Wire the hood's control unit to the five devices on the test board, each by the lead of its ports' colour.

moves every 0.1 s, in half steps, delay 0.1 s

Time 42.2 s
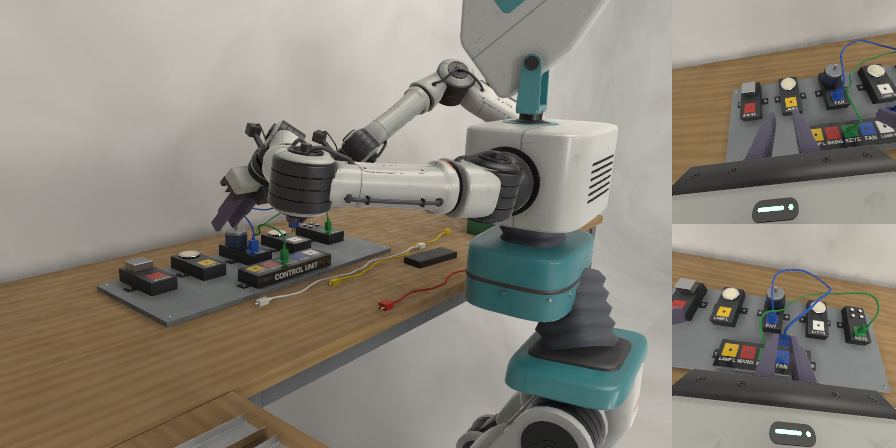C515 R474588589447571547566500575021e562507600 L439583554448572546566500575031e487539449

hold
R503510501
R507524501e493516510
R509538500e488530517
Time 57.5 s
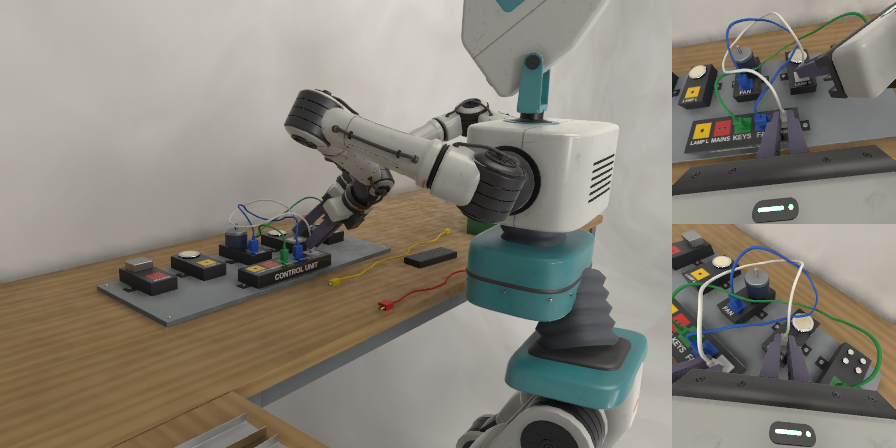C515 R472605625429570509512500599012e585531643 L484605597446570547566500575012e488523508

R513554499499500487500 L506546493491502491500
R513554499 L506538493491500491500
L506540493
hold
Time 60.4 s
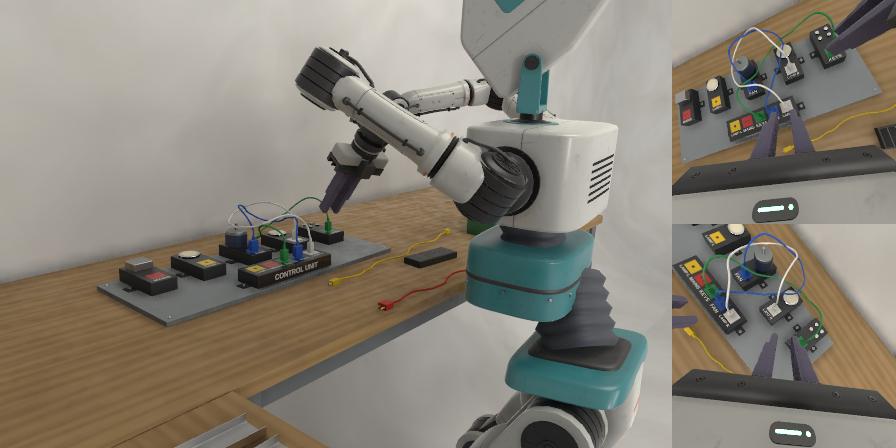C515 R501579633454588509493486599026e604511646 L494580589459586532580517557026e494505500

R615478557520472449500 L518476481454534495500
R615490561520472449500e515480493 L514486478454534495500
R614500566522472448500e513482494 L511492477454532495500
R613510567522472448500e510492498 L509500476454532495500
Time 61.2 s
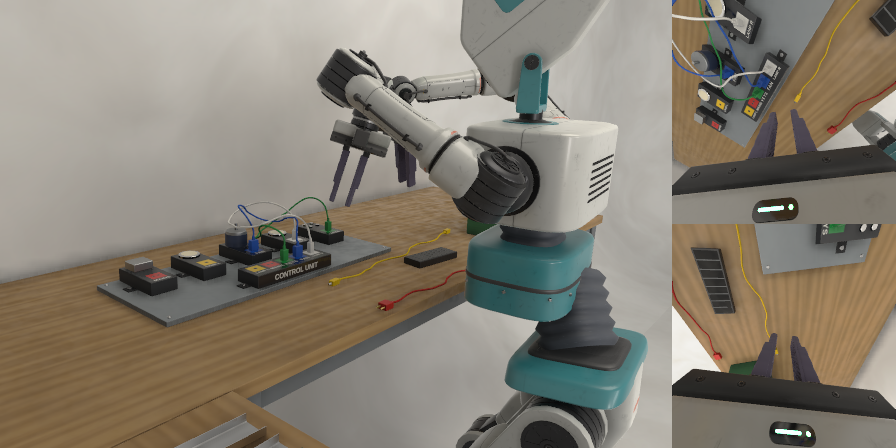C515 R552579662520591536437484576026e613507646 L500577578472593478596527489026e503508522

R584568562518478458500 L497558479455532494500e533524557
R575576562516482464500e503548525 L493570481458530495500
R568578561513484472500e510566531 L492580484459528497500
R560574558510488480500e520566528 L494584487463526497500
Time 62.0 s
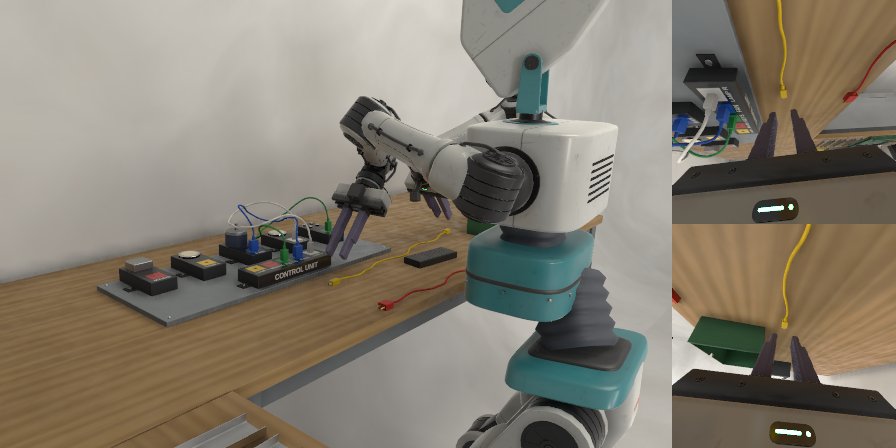C515 R580606686542571556420500560026e619526654 L498605572462573443584502446026e513528542

R505506506e511516504 L499512498
R501502502e504512503 L500504500
L500500500500500500500
R500500500 L500500500
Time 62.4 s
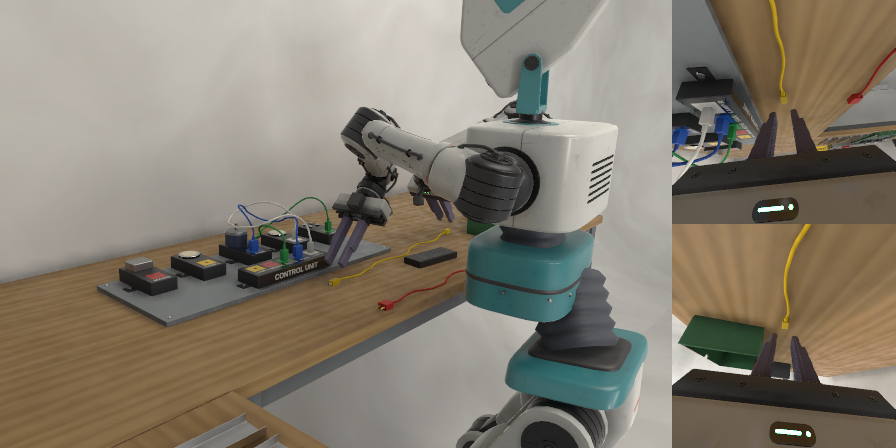C515 R582608688542571556420500560026e622530655 L498608572460571442582500443026e513532543

hold
hold
R502512499 L502512499
R503524501502498499500 L504526498
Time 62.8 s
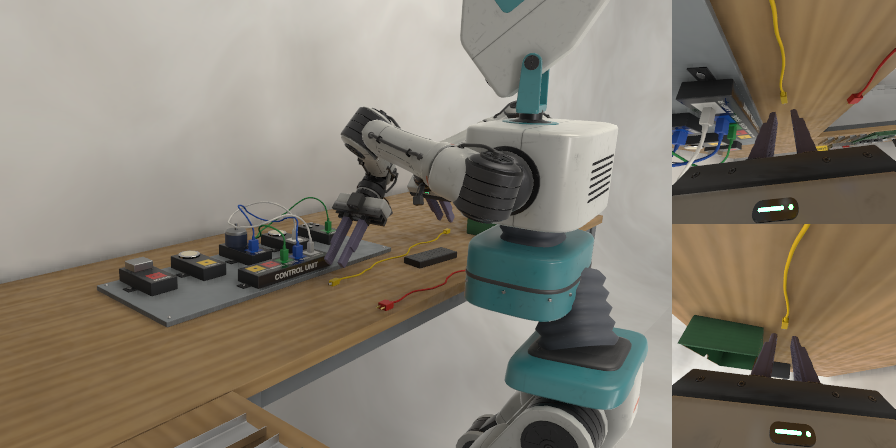C515 R582609688542571556420500560026e622530655 L498609572460571442582500443026e513532543

R504536503 L504538498
R503542501500498500500e497524504 L504542498
R500534500500498500500e497526504 L502534499
R500522500e499520503 L499522498
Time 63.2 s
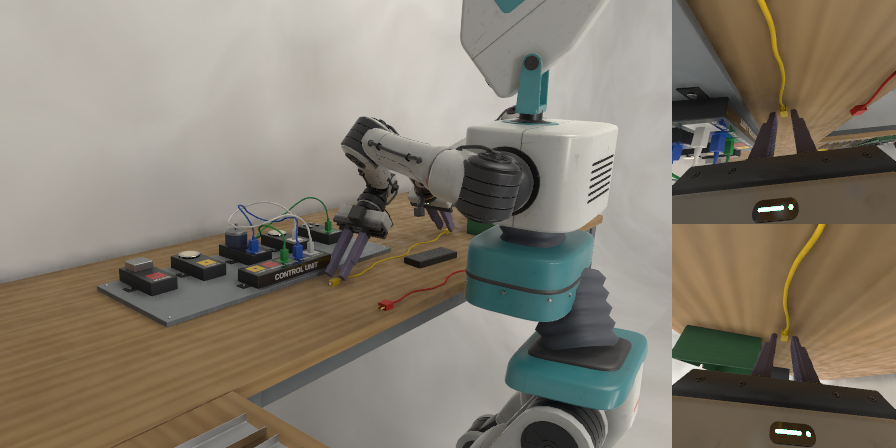C515 R583617689542570557419500559026e621534656 L499617571460571442582500443026e513536544

Re501512502 L499512498
L500504500
hold
R500502500500500500474 L500504500500500500474
hold
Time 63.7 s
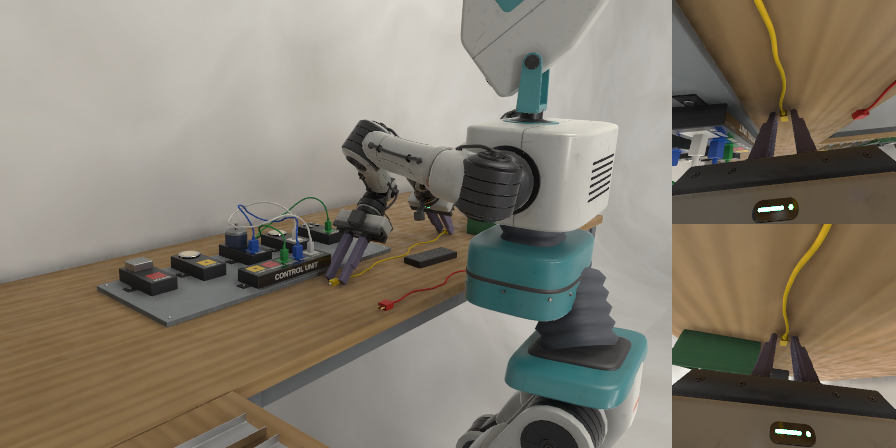C515 R582618689542570558419500558026e621536656 L499618571460570442582500443026e513538544

hold
hold
hold
hold
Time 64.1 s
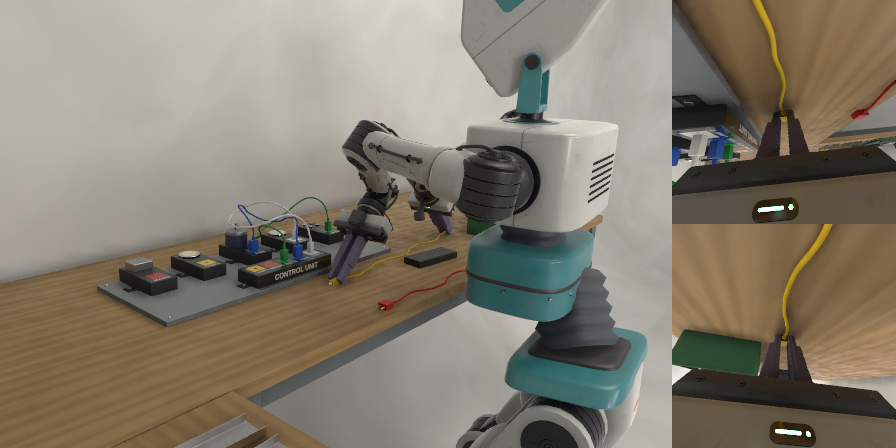C515 R583618689542570558419500558012e621536656 L499618571460570441582500443012e513538544

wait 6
R501494502 L498498501
R500486500 L498492501
R496476495 L498480501502500499500
R490470489 L496470502504498498500
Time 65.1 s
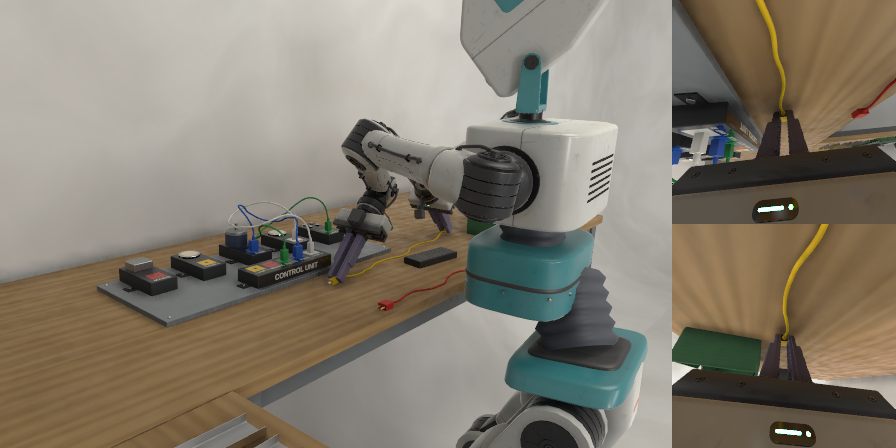C515 R583616688542570558419500558012e621536656 L499617571460571442582500443012e513537544

R484464481 L495460503506496499500
R481462474 L494454505508494498500
R476460467498502501500 L488442508513492499500
R469458462498504505500 L485434509515492500500
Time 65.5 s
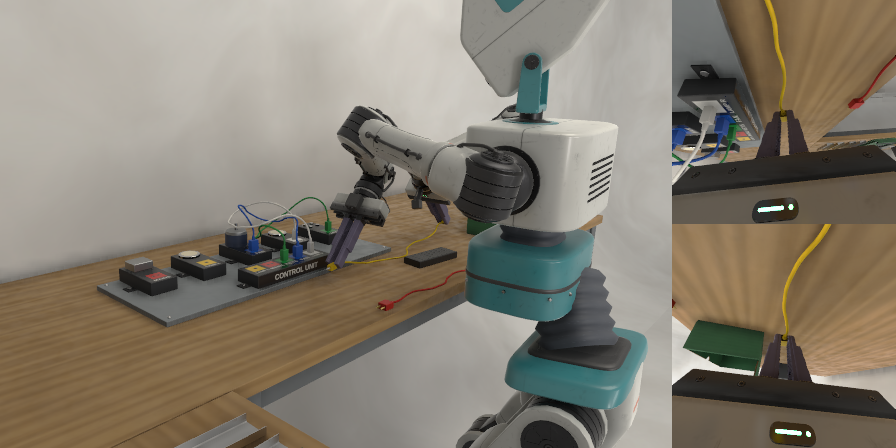C515 R579608684541570558419500558012e620533656 L497608572462574445584503446012e511531541

R464448460499508512500 L481428511520488500500
R461438459499514516500 L476426515522484501500
R453426456498522525500e482450484 L474428519527484501500
R445420453497528532500e481434478 L471430522529484500500
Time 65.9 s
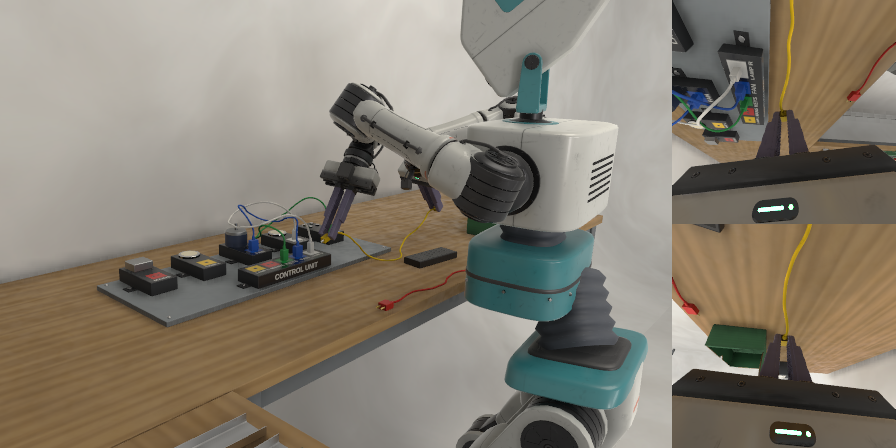C515 R571596674538575553425492565012e616528654 L493592575467583454589511456012e507520534

R436420448500530538500e479436474 L469434523531482501500
R429430443499532540500e476450476 L465442525532480503500
R422442437499534540500e470464479 L462452527534478502500
R414452434500536542500 L461462529536478501500
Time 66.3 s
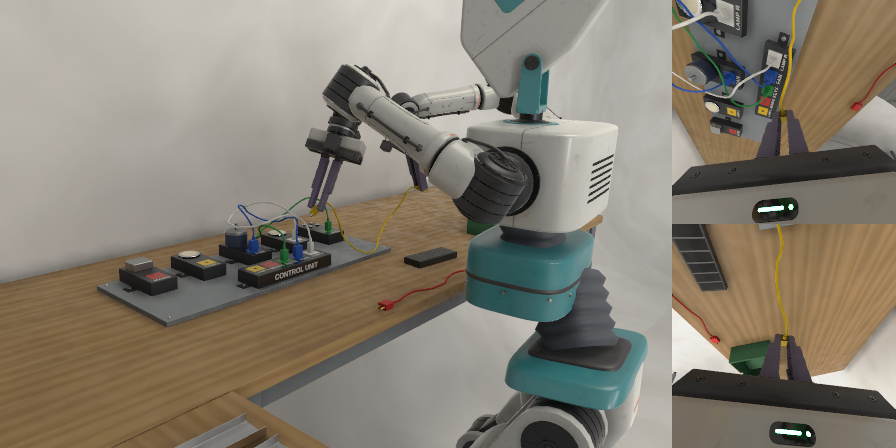C515 R556579662526585545448474581012e612515649 L485578581472592471594521473012e504512526

R408466430501536544500 L463472528533480500500
R408476430500534542500 L466480527529484502500
R419484439500530538500 L471486522523486502500
R432490448501524530500 L475490518521488501500
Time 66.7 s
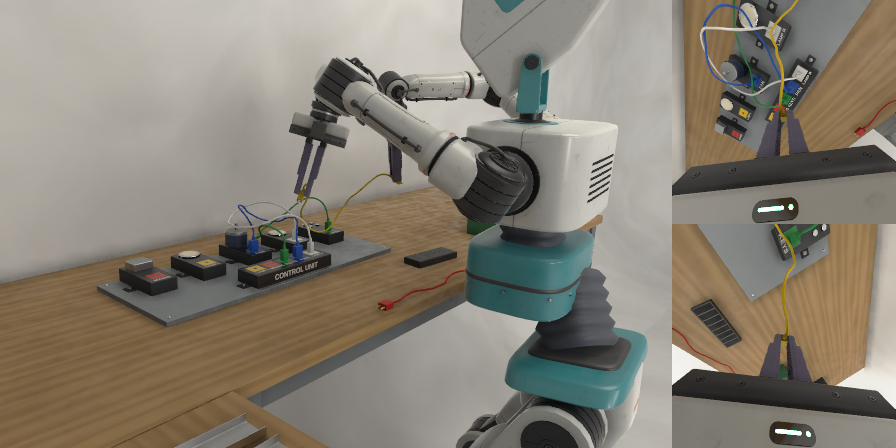C515 R536572647510591540481462591012e602510644 L477572587474596490597525493012e500509519

R450496464499516522500 L483494515516490501500
R468498478500510515500e488492488 L486496509512494501500
R484500490 L494498505
R496500497499502503500
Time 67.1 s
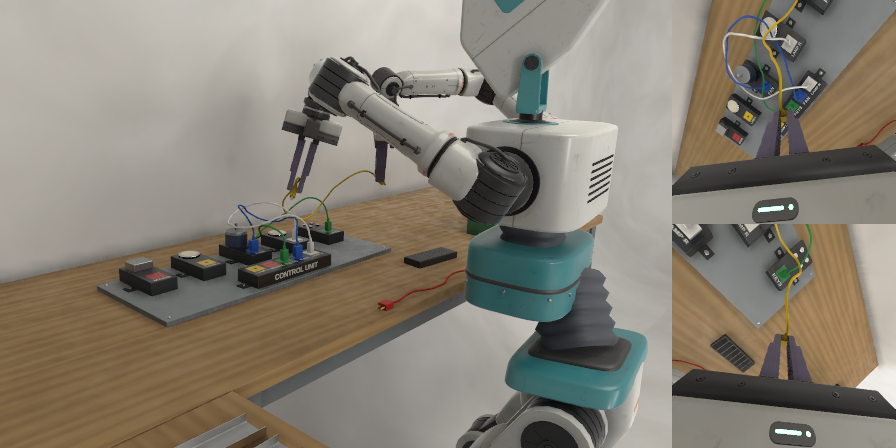C515 R526571639500592540498460592012e596508640 L473570589474597499597526502012e498509515

hold
R503500501500500500500
hold
hold
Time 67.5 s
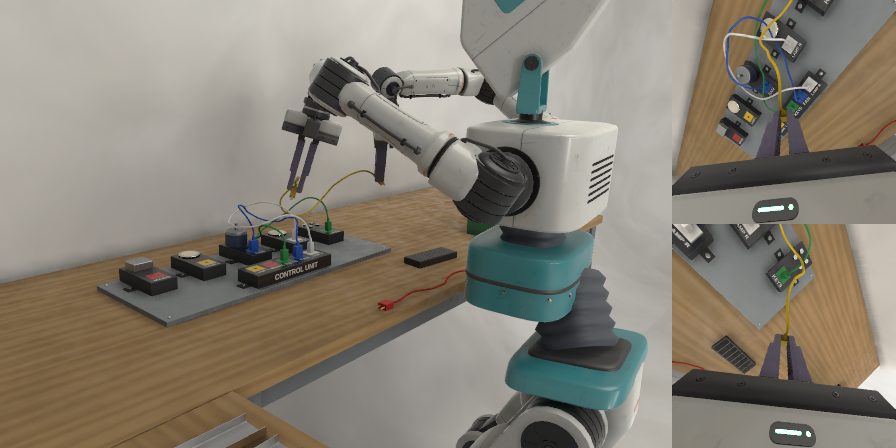C515 R526571639500592540499460592012e596508640 L473570589474597499597526502012e498509515

B500500501
B500500511
B500500528
R496500497 L496500497 B500500544
L496500497502498499500 B500500551
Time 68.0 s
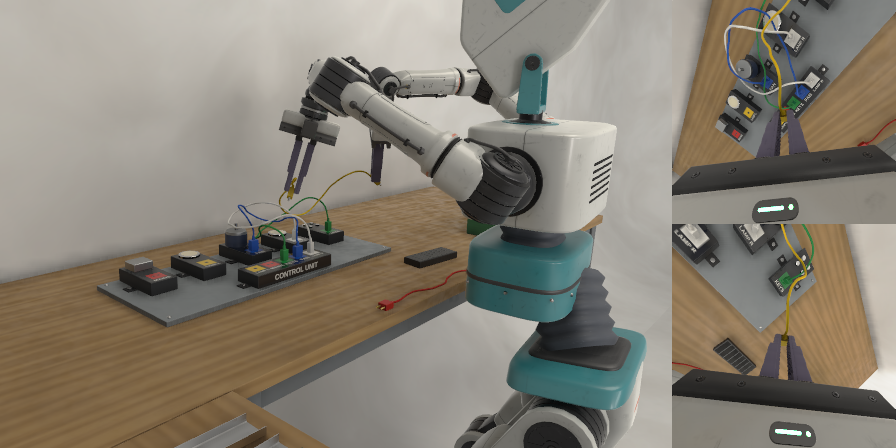C515 R520571635498592539493461592012e587508639 L470570582474596497596526507012e499509507

L499500498 B500500549
R500500500 B500500538
L503500501498500501500 B500500519
R501500502
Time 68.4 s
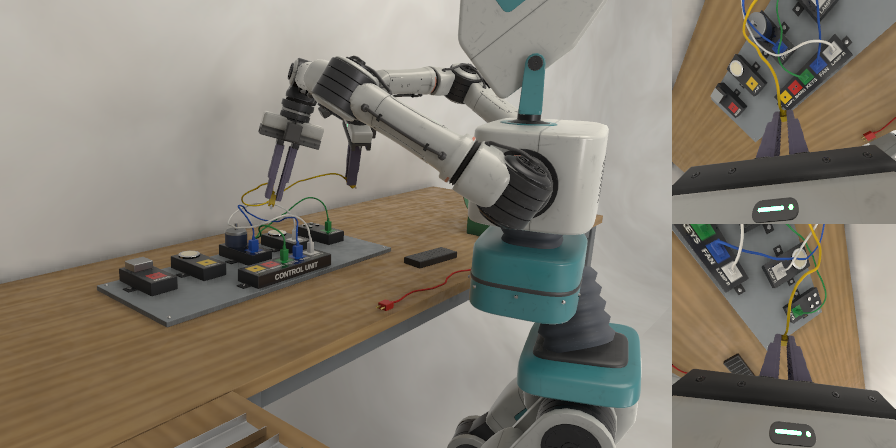C515 R506571623493592539482460590012e574508637 L463570564475597495594526521012e501509496

R502500504 L502500504
hold
hold
hold
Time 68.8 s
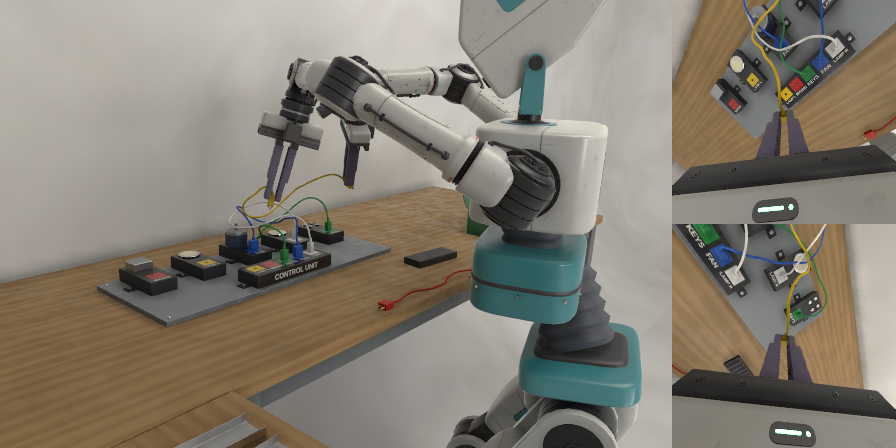C515 R505571623493592539481460590012e574508637 L463570564474596494594526521012e501509496

R493490494497502504500 L497490504504500500500
R485478487495504509500 L493480508509500500500
R473466471494506516500 L485472509515498500500
R460458457492506521500 L475468512520498500500
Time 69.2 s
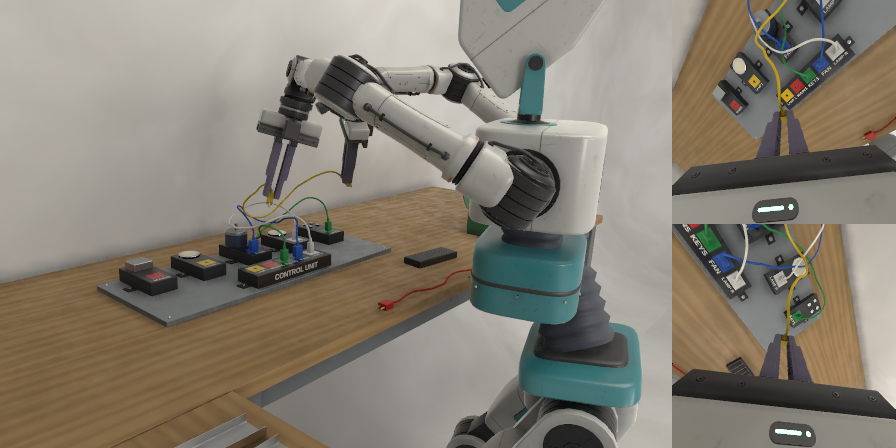C515 R504568621490592537484462591012e574508636 L462568565474597497594526522012e501509495

R446454441488508526500 L462466513524498500500
R436458428487510528500 L452466516530498499500
R429468418487510528500 L443470515535496499500
R424480412487510528500 L434478515536496501500
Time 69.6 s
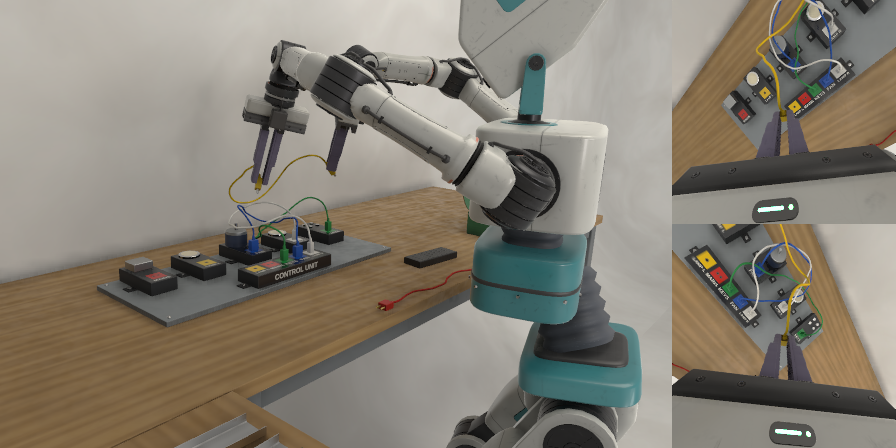C515 R492559609476592531497468595012e570505631 L455561568475596514594520528012e499509489

R423494410488510527500 L429494513536498501500
R425504409488508527500e460498448 L429512513536498501500
R426514413488508527500 L434534511534496502500
R429526418488508527500 L445550510531496501500
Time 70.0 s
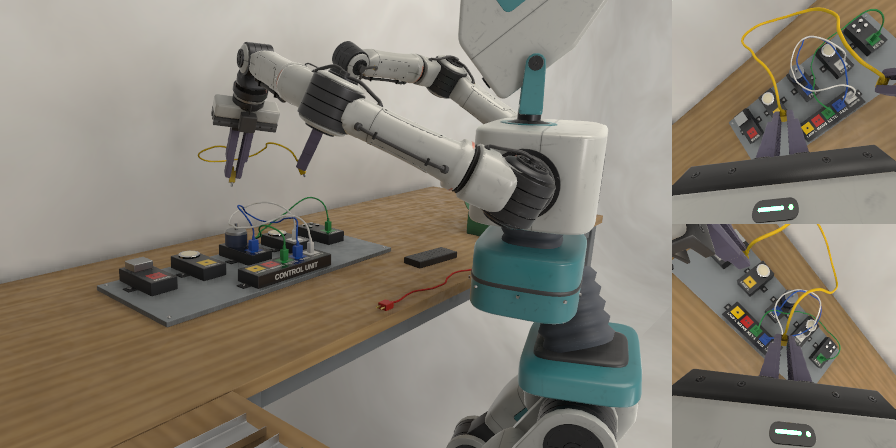C515 R473557586457587524511478597012e559504617 L438560571474587542593511535012e493518479

R434546425488508526500 L459562510527498501500
R441562435488508526500 L467568509522500501500
R450578448489508525500 L476568509518500501500
R459586459490508522500 L482566508516498501500
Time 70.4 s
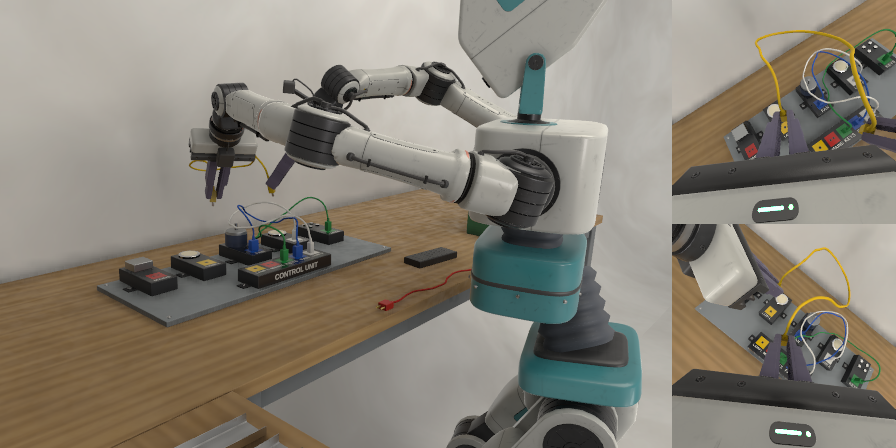C515 R461566572444581521520489597012e552509610 L429573573474579556593504538012e490528474

R469582472493506519500 L487558506513498500500
R480572481494504516500 L491548504511500499500
R489552490496502511500 L495532504506500499500
R493532494498502505500 L497522504503498501500
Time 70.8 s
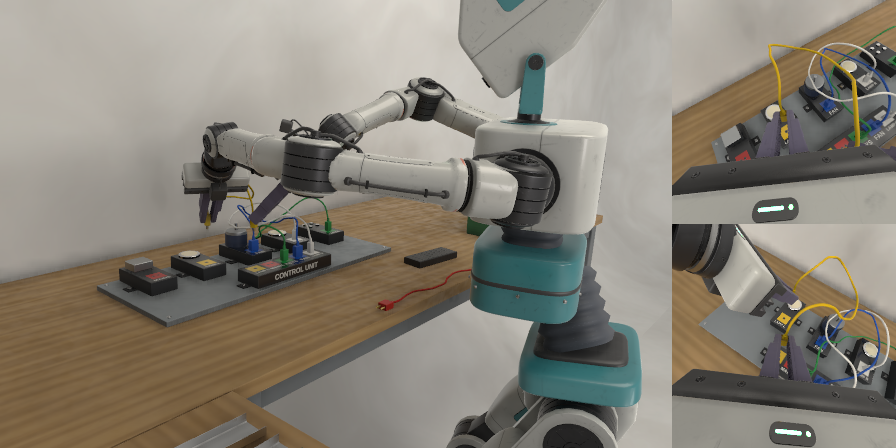C515 R453585564433572519526499597012e546520606 L426587574473572564592500539012e489539471

R496514497 L500512500
R498506501
L500500500
R501500502
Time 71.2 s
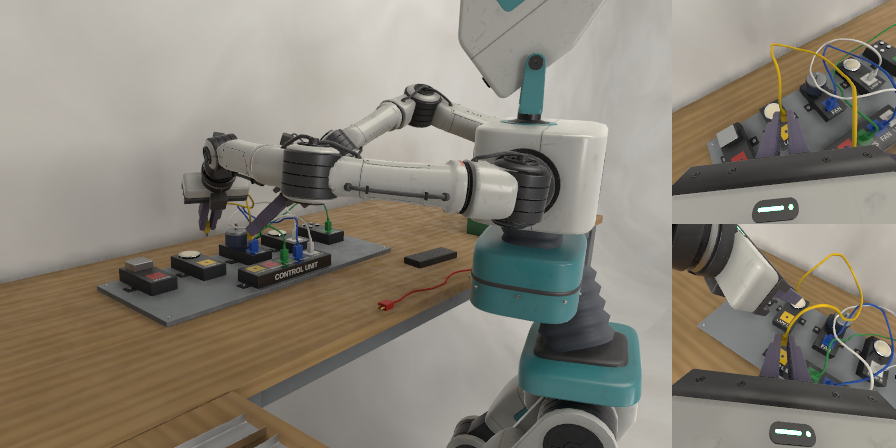C515 R452588564432571519527500596012e545521606 L426589574472571564592500539012e489539470

hold
hold
L500500500
hold
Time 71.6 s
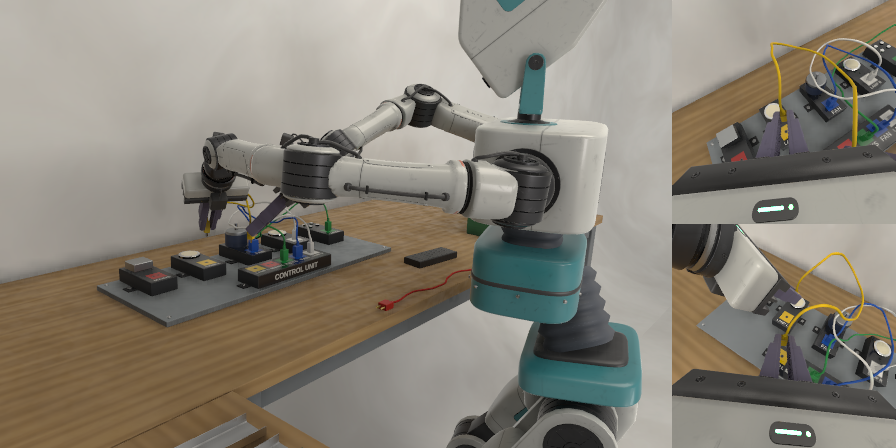C515 R453588564433571519527500596012e545521606 L426589575472571564592500539012e489540471

hold
R503510501 L501510497502502499500
R507524501 L499524494
R508538503e499510503 L498538490
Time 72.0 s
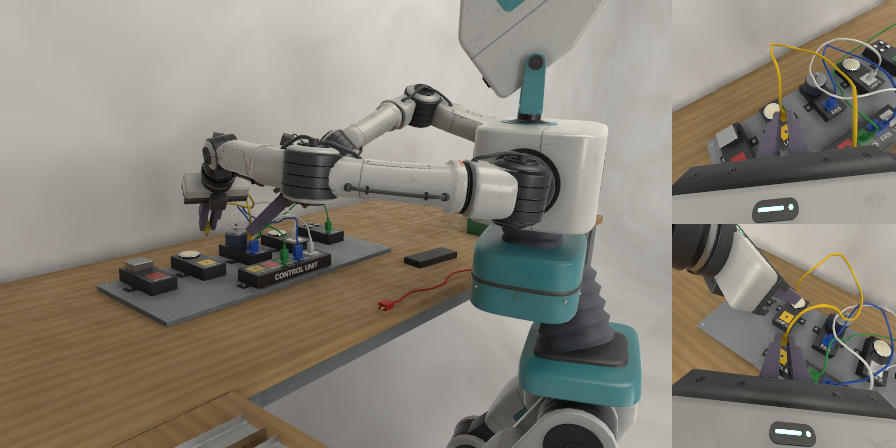C515 R453589564433571519527500596012e545521606 L426590574473571565592500539012e489540470

R510544502e499510503 L498546492e500516496
R507542501 L499542494
R503534501 L499534498
R502526499 L500526500
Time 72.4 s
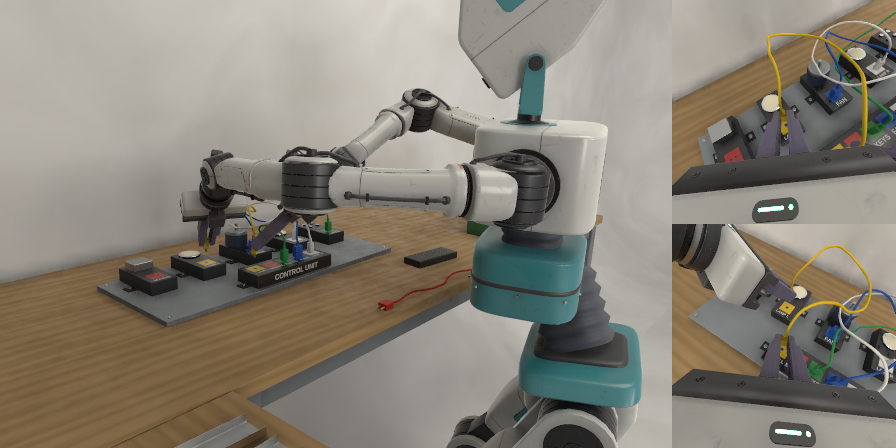C515 R455598564432571519527500596012e545524606 L425598573473571565592500539012e489544469

R500516500 L500516500
R500512500 L502512499
R500510500 L500512500
R500510500 L499510498
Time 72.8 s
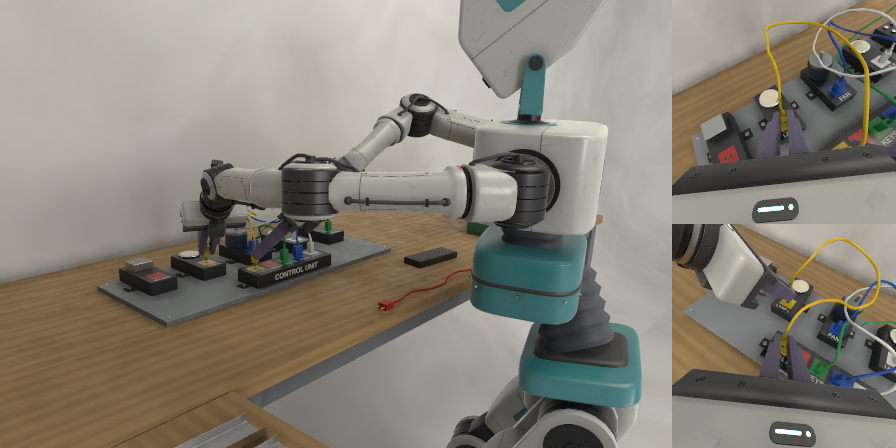C515 R455602564433571519527500596012e544527606 L425603573473571565592500539012e489546469

R501510502497500499500 L502508499
R503510501 L501512497
R504514500 L501518497496500497500
R504522498500500496500 L502528495
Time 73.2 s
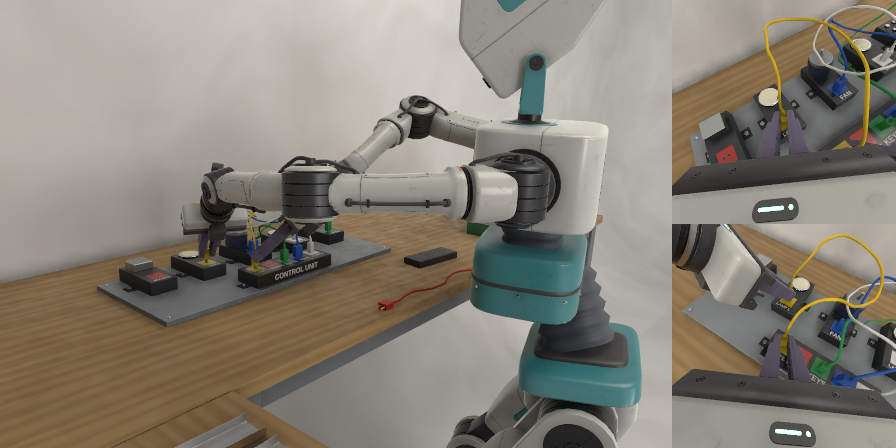C515 R455604564432571518527501596012e544528607 L425604572473570566592500539012e489547469

R505530497 L503540492494500496500
R507536497498498492500 L504552489491500495500
R510544498 L504562489486500493500
R510540498497500488500 L506560489
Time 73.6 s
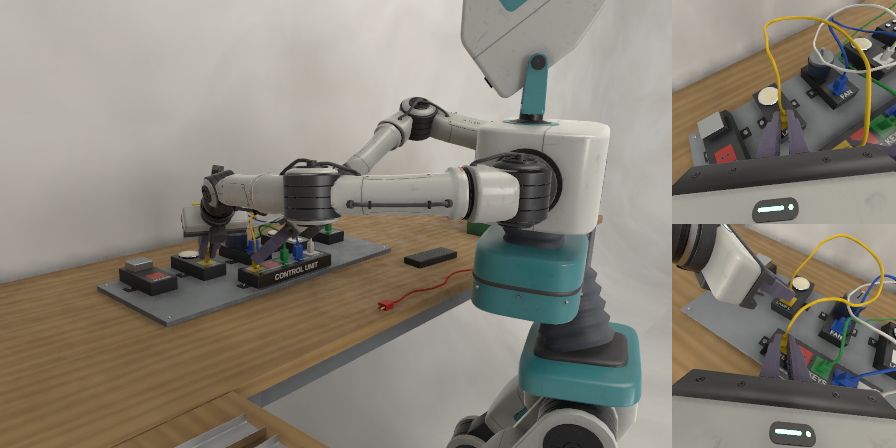C515 R455605564431570519527500596012e543529606 L425605572472570566592500539012e489548469

hold
L506554489488502492500
hold
hold
R507528497498500490500 L505540491490502493500
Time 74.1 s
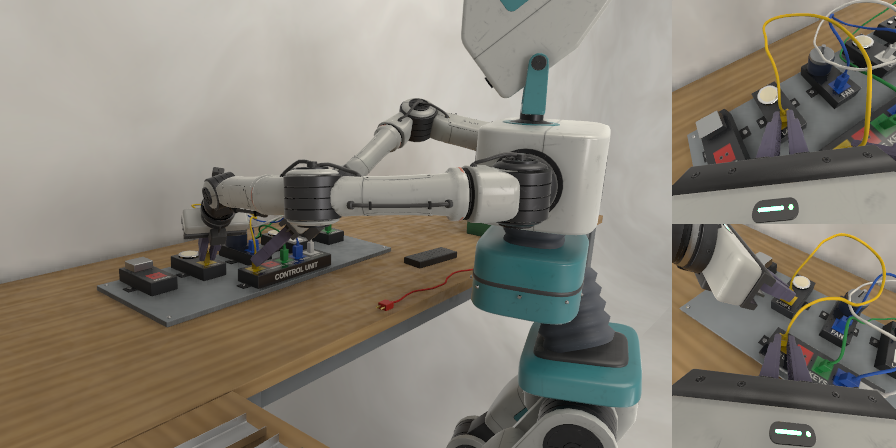C515 R455606564431570519527501596012e543530606 L425606572472570566592500539012e489549469

R504518498498500492500 L504528494493502494500
R502508499499500494500 L501512497496500495500
R500498500498500496500 L500498500496500497500
R500496500499500498500 L500494500
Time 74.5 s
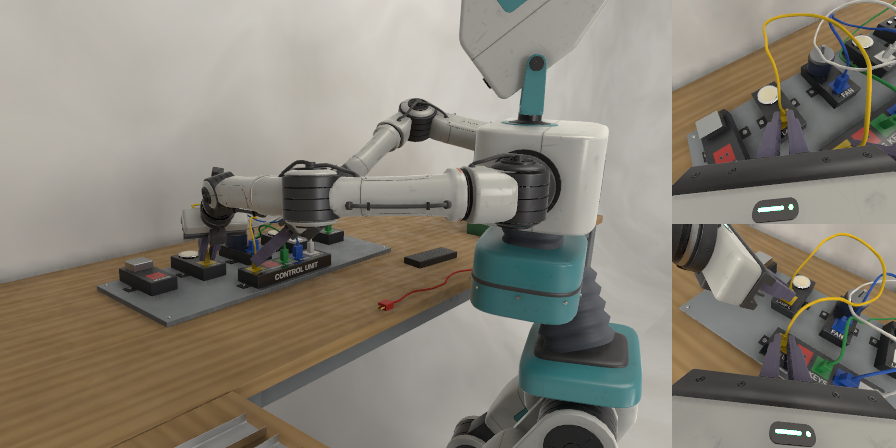C515 R455606564432571519527500596012e543529606 L425606572473570565592500539012e489548469

hold
hold
R500496500500500500510 L502494499502500499510
hold
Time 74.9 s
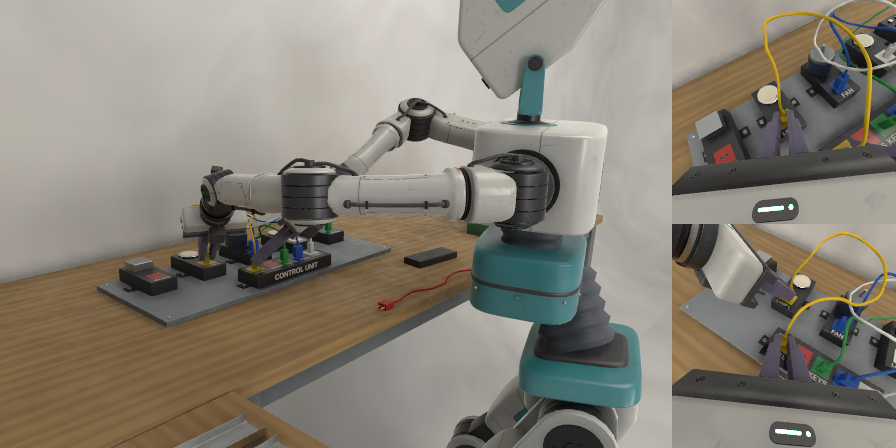C515 R455606564433572518527500596012e543529607 L425606572473572565592499539012e489548470

hold
hold
R502498499
hold
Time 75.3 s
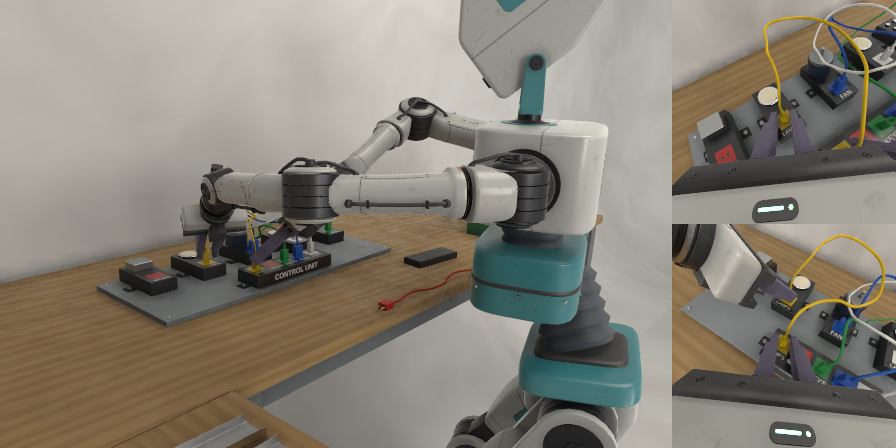C515 R455605564433572518527500596022e544529607 L426605572473571565592499539022e489547469

R504496498 L500498496
R512482497 L504484489
R525464497501498497500e512464508 L509468482498502501500
R538446500502496495500 L515454475496502500500
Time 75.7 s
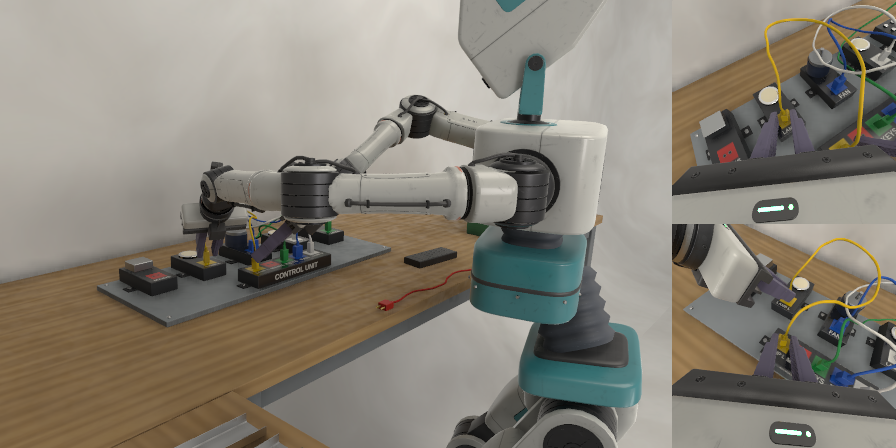C515 R458601564433572518526500597022e545525608 L426602570474571565592500538022e489545466

R552432511504494489500 L526440470489504501500
R564424528507488481500 L536430468482508499500
R571424544510482473513 L545428468475512498513
R575434562514476465500 L551430467467514500500
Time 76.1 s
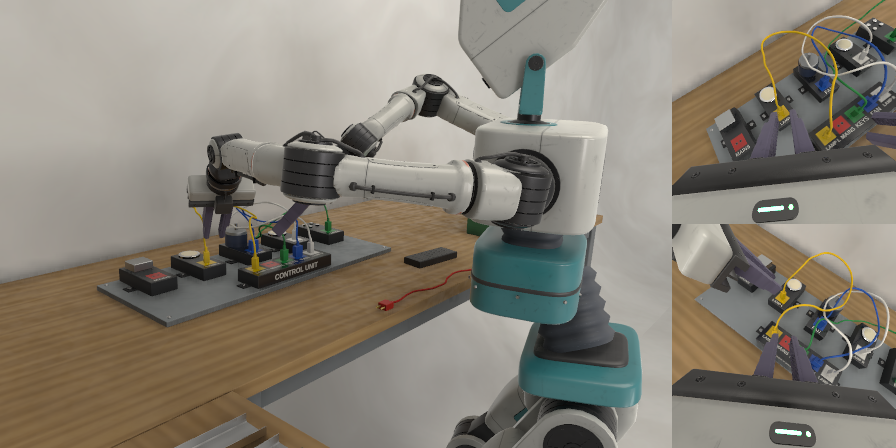C515 R471584570441579516517492598022e554512617 L434587563477579557594504533022e490534462

R581446575516472459500 L558438469459518502500e512428525
R584454582518472458500 L563446469454520501500e513430538
R587464587519470456500 L563456470453520502500e515438546
R591474590519470456500 L560468468453522502500
